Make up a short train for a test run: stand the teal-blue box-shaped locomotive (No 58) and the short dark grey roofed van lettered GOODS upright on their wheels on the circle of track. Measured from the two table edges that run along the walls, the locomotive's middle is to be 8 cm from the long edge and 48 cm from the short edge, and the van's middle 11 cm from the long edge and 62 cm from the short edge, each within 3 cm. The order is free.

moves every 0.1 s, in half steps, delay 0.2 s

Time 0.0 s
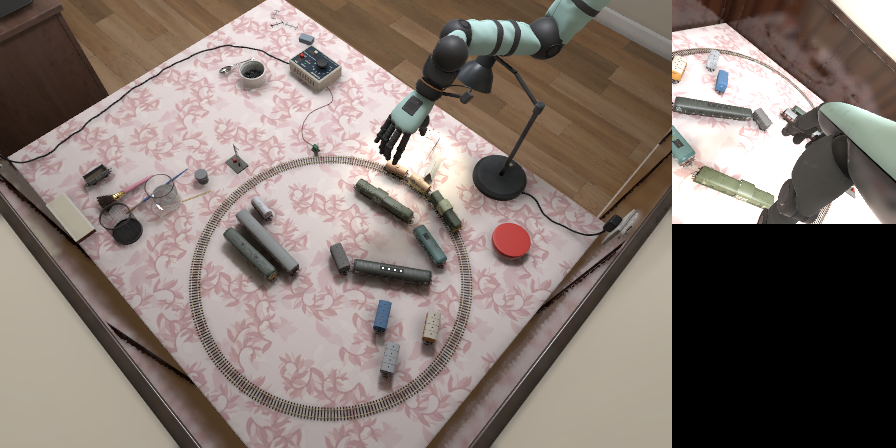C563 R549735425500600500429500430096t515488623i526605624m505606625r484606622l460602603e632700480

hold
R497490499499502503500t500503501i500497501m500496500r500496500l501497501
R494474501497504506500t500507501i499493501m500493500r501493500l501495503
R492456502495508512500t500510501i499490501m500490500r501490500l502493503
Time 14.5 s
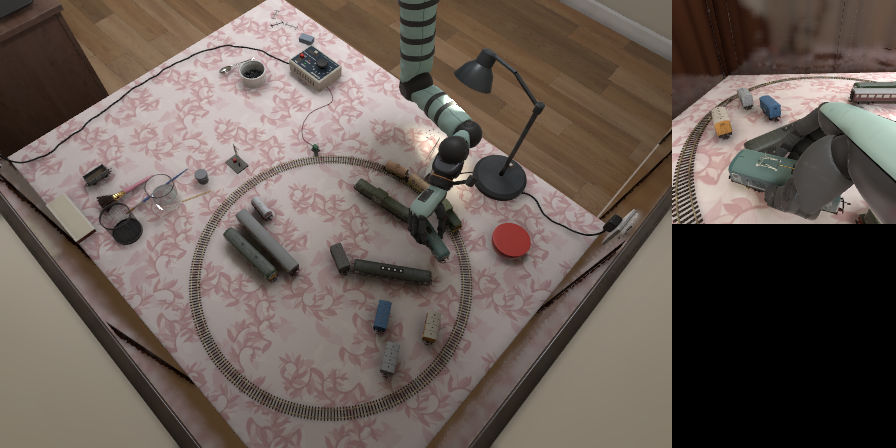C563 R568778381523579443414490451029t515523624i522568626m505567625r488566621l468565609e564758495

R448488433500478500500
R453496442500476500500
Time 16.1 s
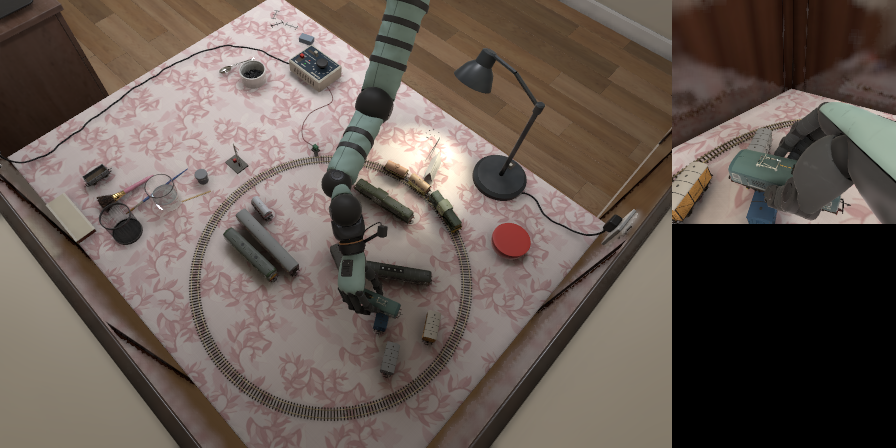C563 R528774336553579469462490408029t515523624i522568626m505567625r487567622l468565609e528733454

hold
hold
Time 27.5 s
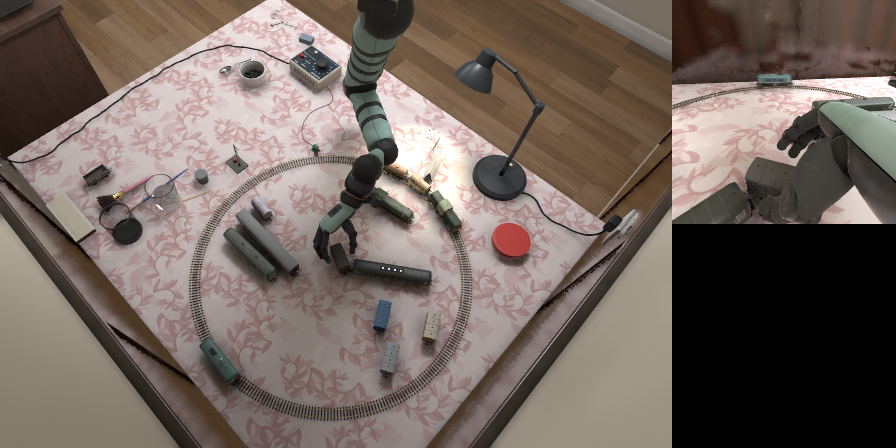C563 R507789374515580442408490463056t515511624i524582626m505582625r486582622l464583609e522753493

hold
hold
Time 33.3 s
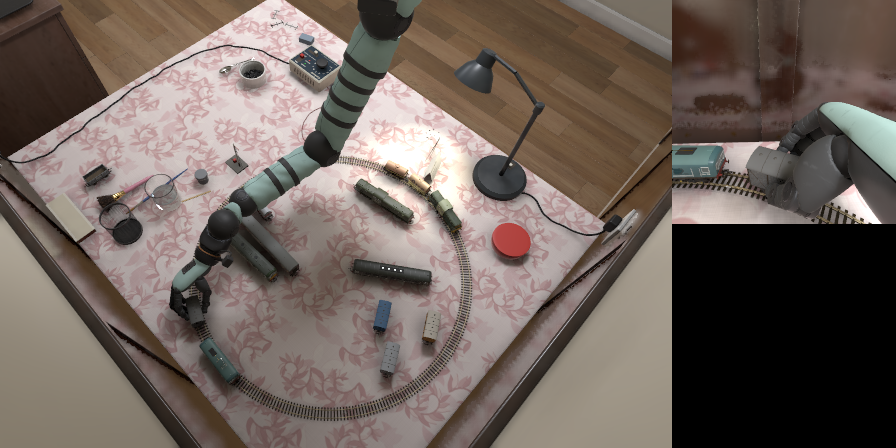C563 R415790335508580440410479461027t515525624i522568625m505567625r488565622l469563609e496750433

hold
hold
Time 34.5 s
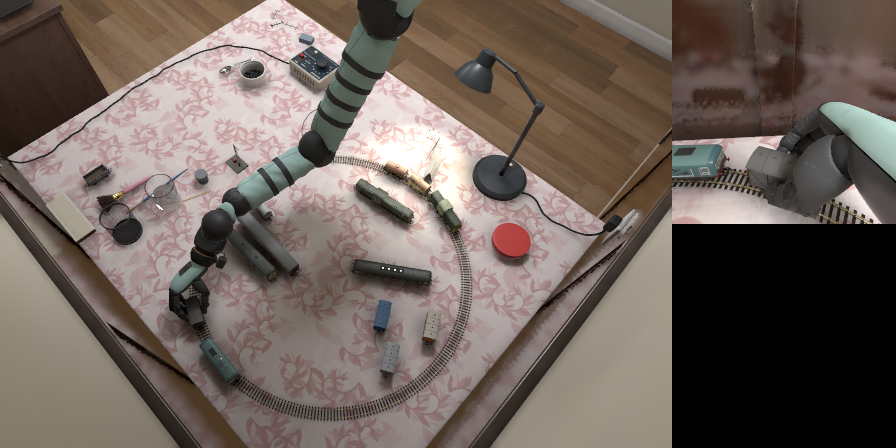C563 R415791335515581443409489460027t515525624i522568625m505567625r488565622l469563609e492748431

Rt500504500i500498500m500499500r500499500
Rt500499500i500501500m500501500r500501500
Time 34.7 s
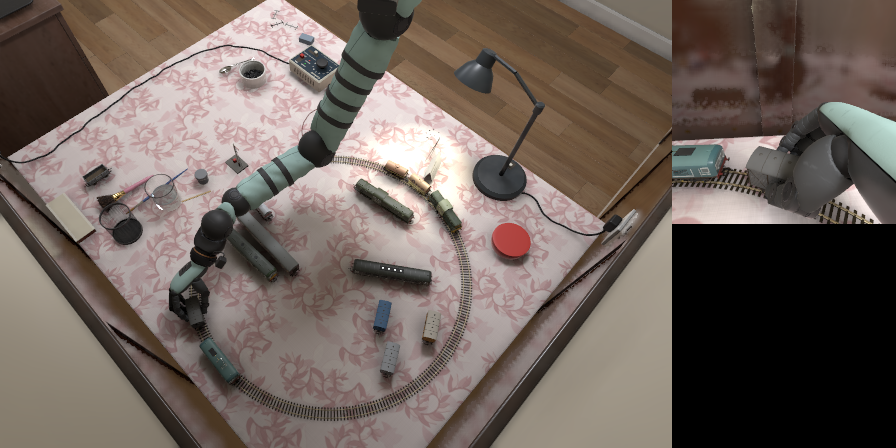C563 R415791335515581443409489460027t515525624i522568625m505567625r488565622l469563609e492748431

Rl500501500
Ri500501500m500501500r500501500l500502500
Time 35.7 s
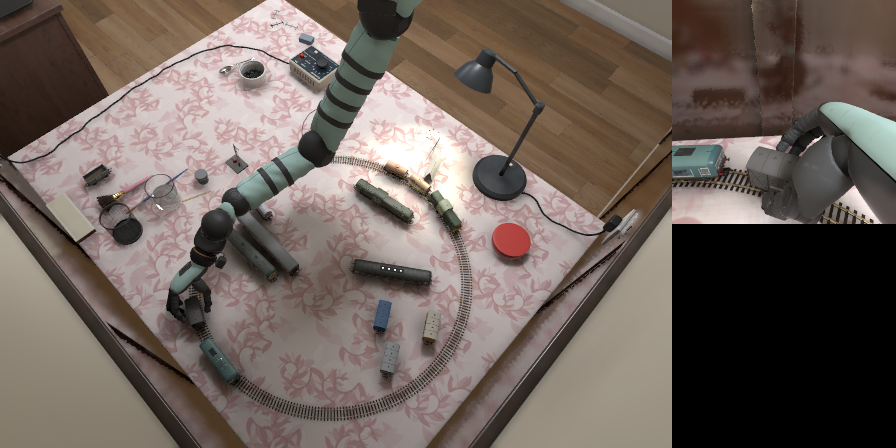C563 R415791335515581443409489460052t515513624i524581626m505580625r486581622l465580610e492748431

hold
Rl500501500
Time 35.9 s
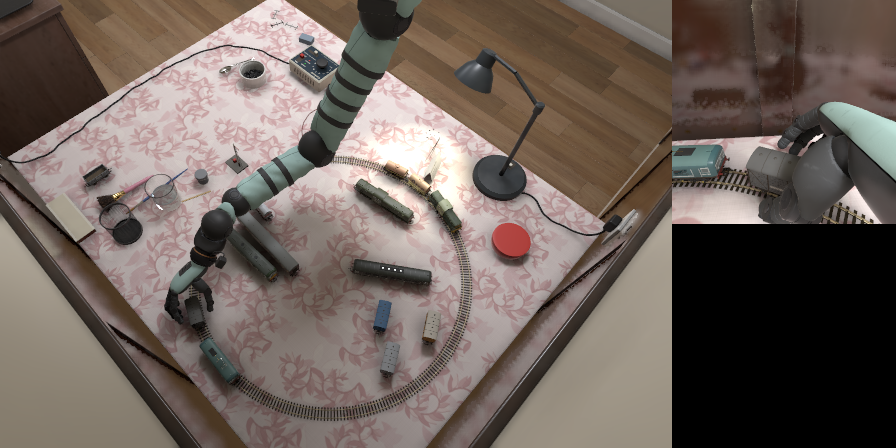C563 R415791335515581443409489460066t515507624i524587626m505588625r486587622l464586610e492748431

Rl500502500
hold
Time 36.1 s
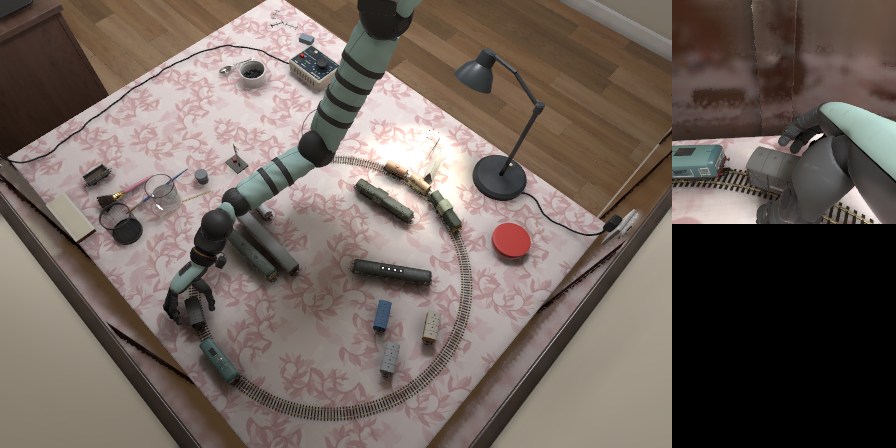C563 R415791335515581443409489460070t515504624i524589626m505589625r485589622l463588609e492748431

Rl500501500
R500498500
hold
R498496501l500501500
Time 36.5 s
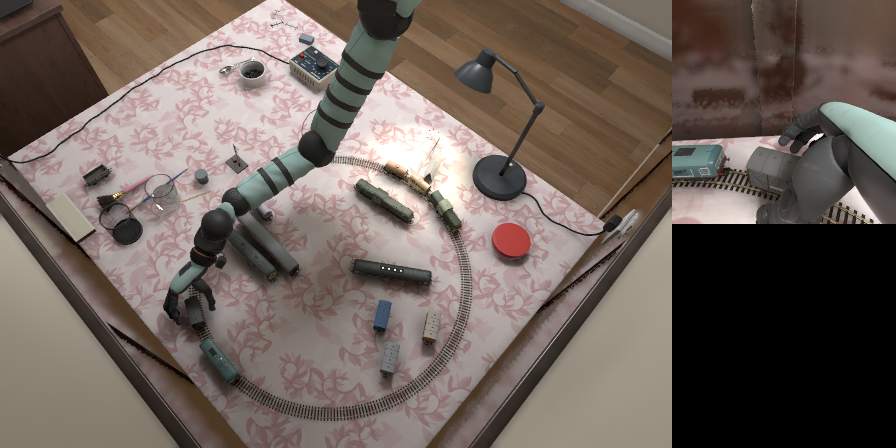C563 R415790335515581443409489460070t515504624i524589626m505589625r485589622l463588609e492748431

R499482503
R499466505
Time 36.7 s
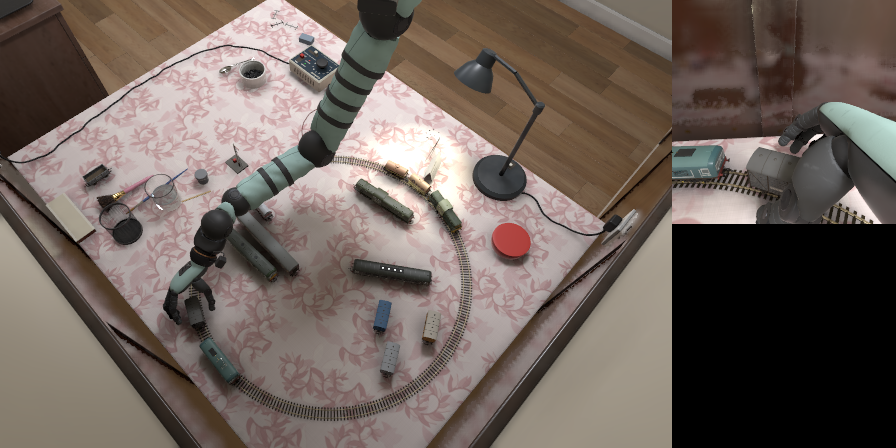C563 R415790335515581443409489460070t515504624i524589626m505589625r485589622l463589609e492748432

R497448511
R499436519
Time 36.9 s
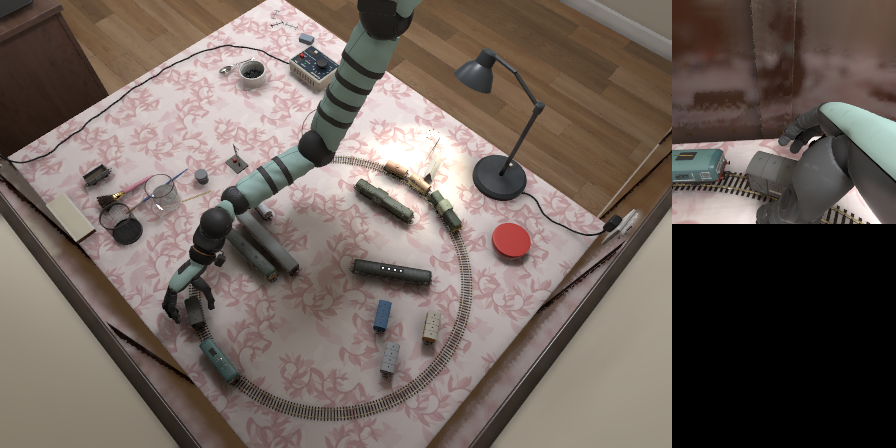C563 R415786336515581443409489461070t515504624i524589626m505589625r485589622l463588609e492748432

R505434534
R512438549
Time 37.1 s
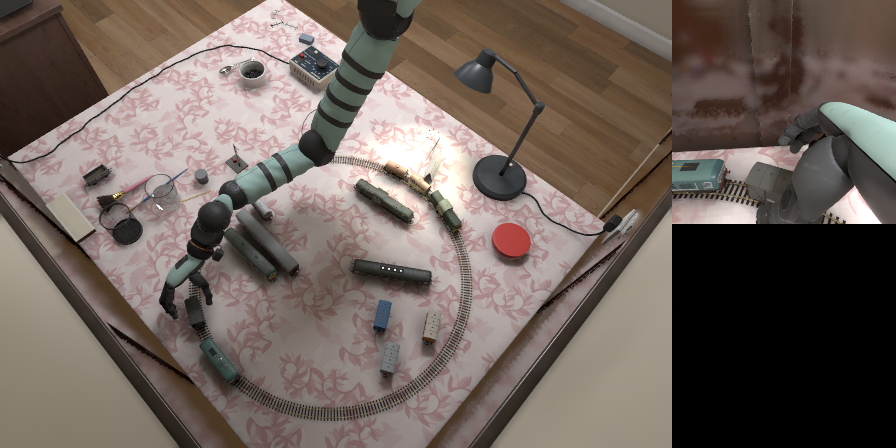C563 R415779337515581443409489461070t515504624i524589626m505589625r485589622l463588609e492748433

R514446552
R511454547
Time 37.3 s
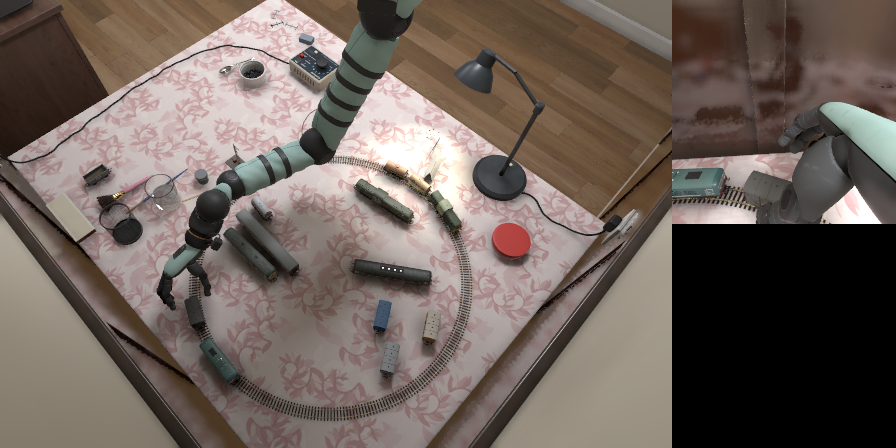C563 R416773343514581443409489461070t515504624i524589626m505589625r485589622l463588609e493750436

R511464540
R509470532
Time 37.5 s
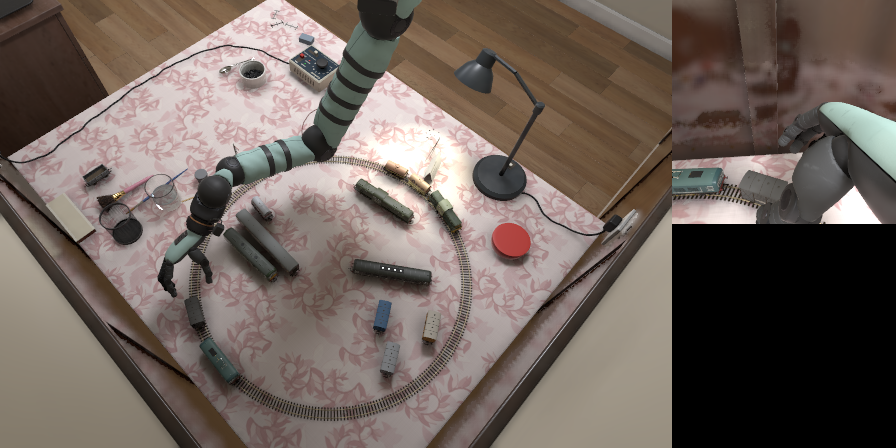C563 R417767348514581443409488461070t515504624i524589626m505589625r485589622l463588609e493750439

R504484516
R500496504
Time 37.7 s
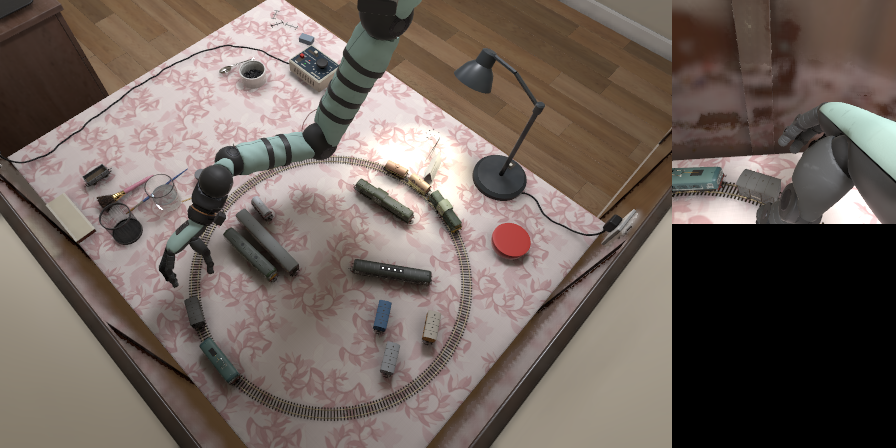C563 R418764352514581443409488461070t515504624i524589626m505589625r485589622l463588609e493751440

hold
hold
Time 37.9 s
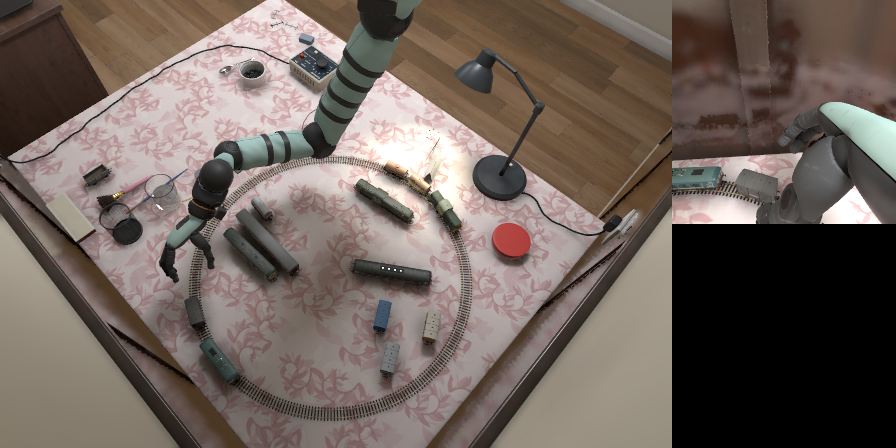C563 R418763353515581443409489461070t515504624i524589626m505589625r485589622l463588609e493751441

hold
hold
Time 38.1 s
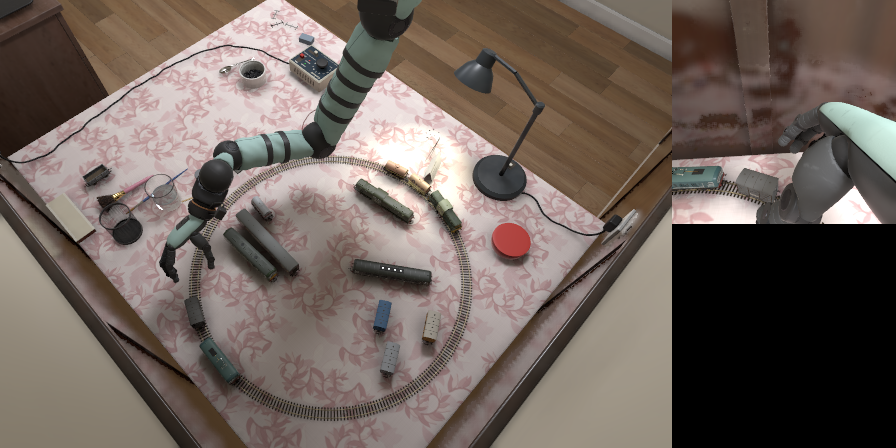C563 R418763353515581443409489461070t515504624i524589626m505589625r485589622l463588609e493751441

hold
hold
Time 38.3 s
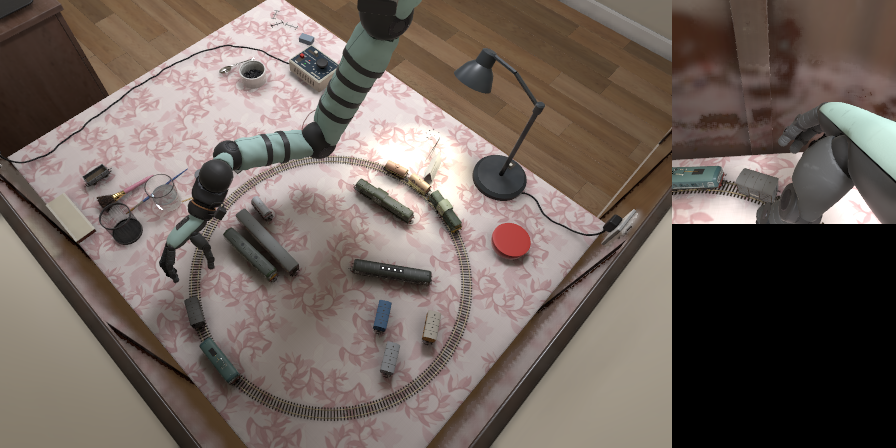C563 R418763353515581443409489461070t515504624i524589626m505589625r485589622l463588609e493750441

hold
hold
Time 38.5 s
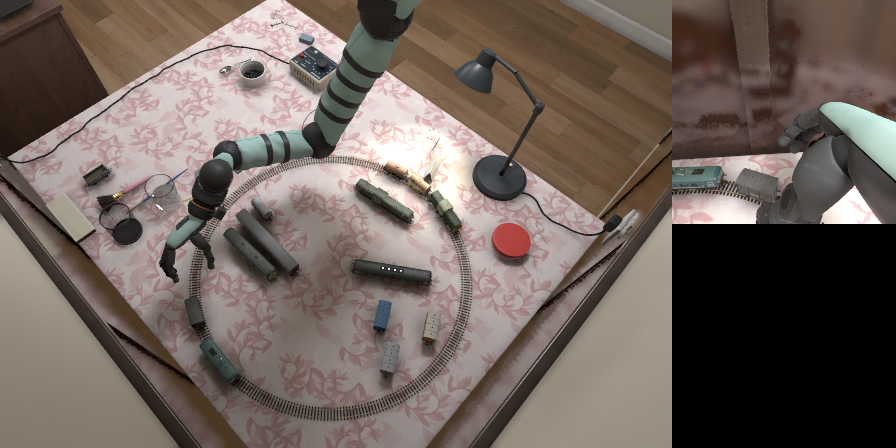C563 R418763352515581443409489461070t515504624i524589626m505589625r485589622l463588609e493750441

hold
hold
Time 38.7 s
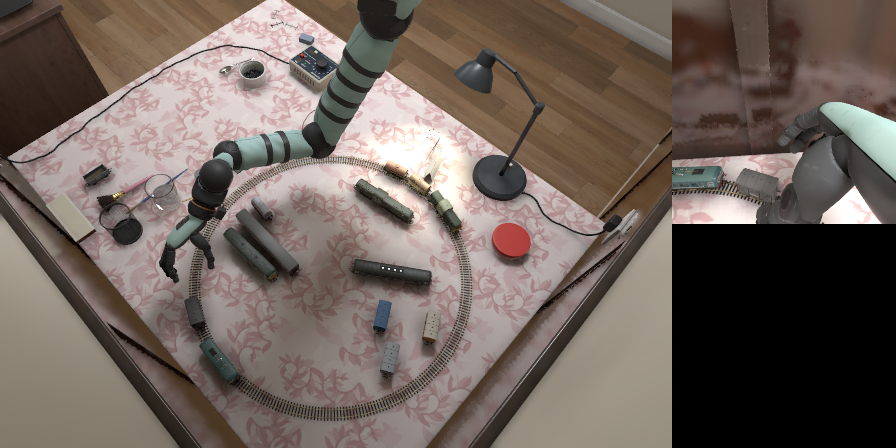C563 R418763352515581443409489460070t515504624i524589626m505589625r485589622l463588609e493750441

done
